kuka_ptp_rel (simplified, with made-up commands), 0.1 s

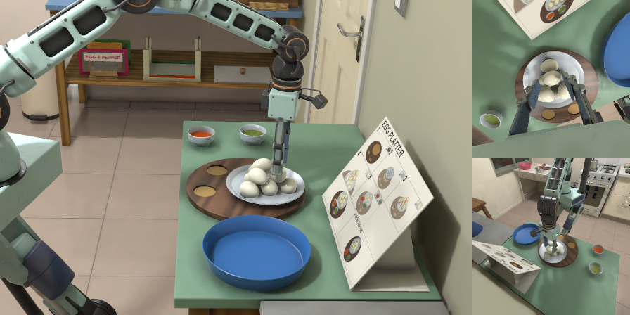R joints -43 53 -13 64 11 64 28, 543 369 98, 0 -2 -100, 4 -100 2, 56. Torso joints 261. Camera 764 -946 819, -21 85 -48, 96 26 5

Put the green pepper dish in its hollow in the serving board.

PTP_REL {A1 -0.02, A2 -0.40, A3 -0.03, A4 -0.22, A5 -0.09, A6 0.61, A7 0.07}
